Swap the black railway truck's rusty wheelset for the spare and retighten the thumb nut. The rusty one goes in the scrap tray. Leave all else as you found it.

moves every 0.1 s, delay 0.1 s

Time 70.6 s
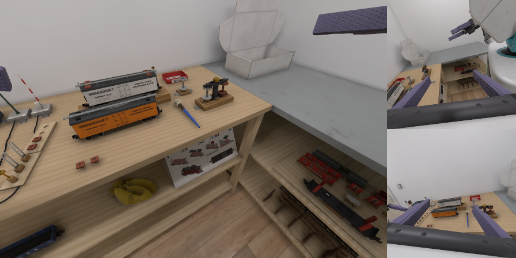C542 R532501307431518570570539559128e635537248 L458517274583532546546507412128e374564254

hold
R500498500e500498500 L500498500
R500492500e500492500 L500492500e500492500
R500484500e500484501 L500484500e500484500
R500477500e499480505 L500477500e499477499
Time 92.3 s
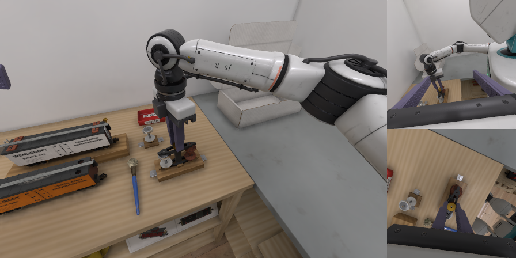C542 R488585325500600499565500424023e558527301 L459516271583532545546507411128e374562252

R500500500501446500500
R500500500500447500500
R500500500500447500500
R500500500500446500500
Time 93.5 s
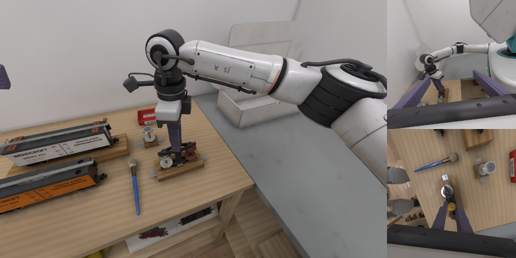C542 R488585325500600500498500600023e558529302 L459516271583532545546507411128e374562252

R501500500500446500500
R501500501500446500500
R500500501500447500500
R500500501500447500500
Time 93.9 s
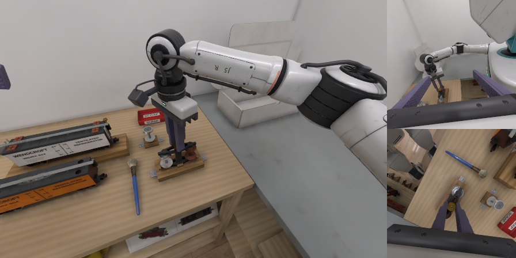C542 R488585325500600500426500567023e558530302 L459516271583532545546507411128e374562252

R500500500500446500500
R500500500500446500500
R500500500500447500500
R500500500500447501500
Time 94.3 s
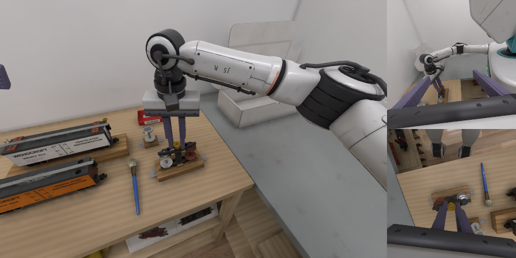C542 R488585325500600500400500491023e558530302 L459516271583532545546507411128e374562252

R500500500500446501500
R499500500500446500500
R499500500500450500512
R499500500500470501500
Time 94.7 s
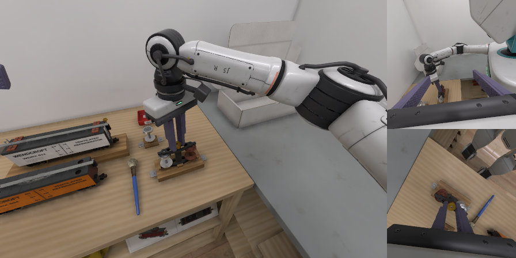C542 R488585325500600499438500422023e558531302 L459516271583532545546507411128e374562252

hold
R500500500
hold
hold
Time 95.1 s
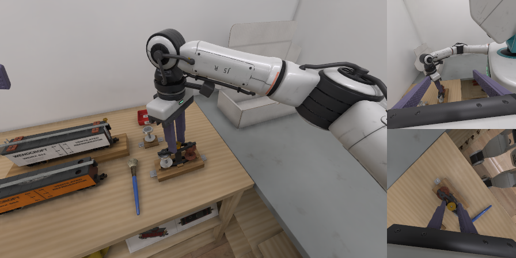C542 R488585325500600499452499412035e558531302 L459516271583532545546507411128e374562252

hold
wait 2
R500500500500523500500
R500500500500545499500
R500500500500552499500
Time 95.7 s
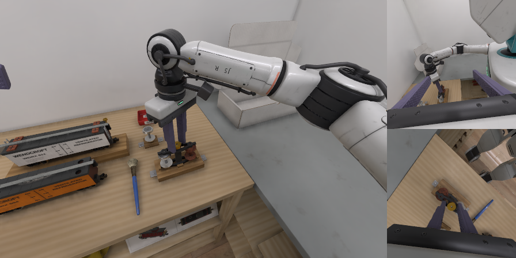C542 R488585325500600500432499427035e558531302 L459516271583532545546507411128e374562252

R500500500500553500500
R500500500500554500500
R500500500500554500500
R500500500500554500500
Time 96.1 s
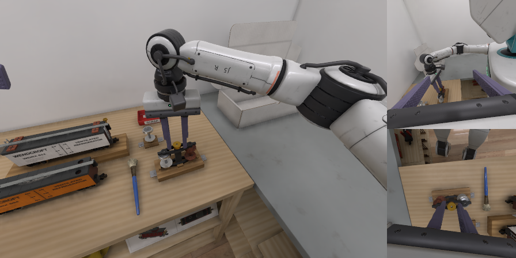C542 R488585325500600500400500499035e558530302 L459516271583532545546507411128e374562252

R500500500500554500500
R500500500500554500500
R500500500500553500500
R500500500500553500500
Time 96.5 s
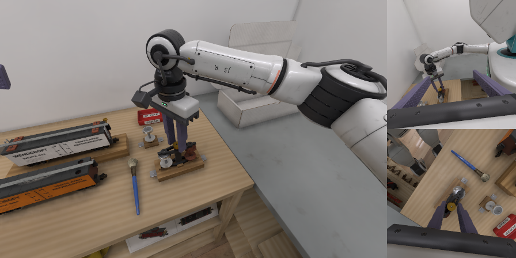C542 R488585325500600500431500573035e558530302 L459516271583532545546507411128e374562252

R500500500500554500500e500501500
R500500500500554500500
R500500500499553500500
R500499500500553500500
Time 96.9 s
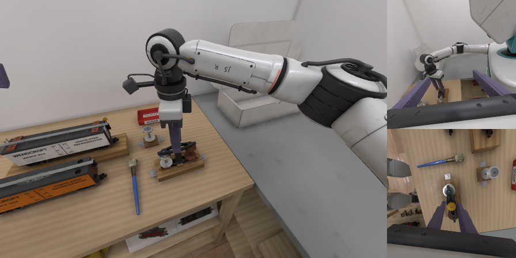C542 R488585325500600500506500600035e558529302 L459515271583532545546507411128e373562252

R500500500500554500500
R500500500500554500500
R500500500500554500500
R500500500500553500500
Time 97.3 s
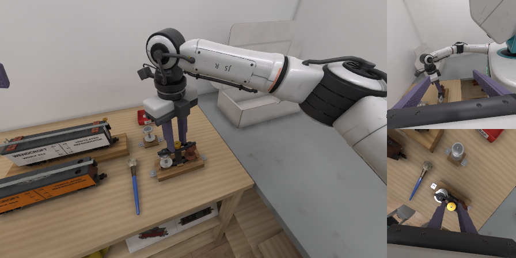C542 R488585325500600500578500563035e558528301 L459515271583532545546507411128e373562252

R500500500500553500500
R500500500500554500500
R500500500500554500500e498502501
R500500500499553500500
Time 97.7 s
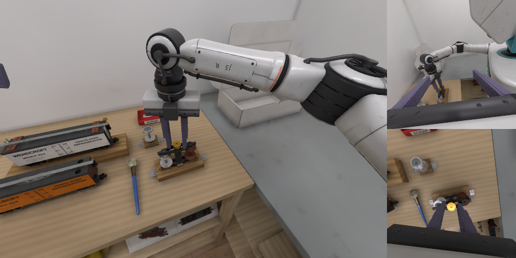C542 R488585325500600500599500486035e559528301 L459515271583532545546507411128e373562252

R499501500499553500500
R500501500500554499500
R500499500500554499500
R500499500500554500500
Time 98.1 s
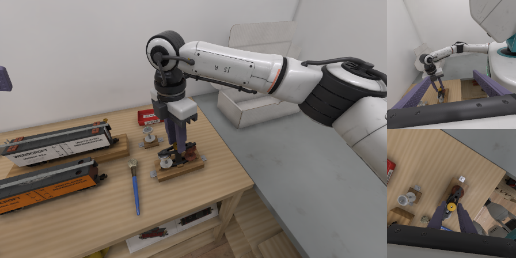C542 R488586325500600500558500418035e558529301 L459516271583532545546507411128e374563252

R500500500500550500465
R500500500500529500500
R500500500500504500500
R500500500500477500500
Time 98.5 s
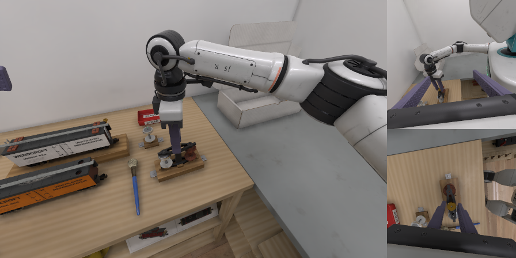C542 R487585325500600500505500400035e558528301 L459516271583532545546507411128e374563252

R500500500500457500500
R500500500500449500500
R500500500500447500500
R500500500500446500500
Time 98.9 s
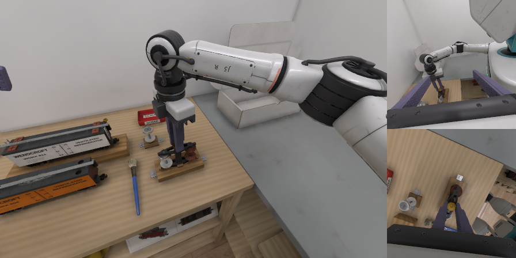C542 R488585325500600500564500423023e558528301 L459516271583532545546507411128e374563252

R500500500500446500500
R500500500500447500500
R500500500500447501500
R500500500500446501500
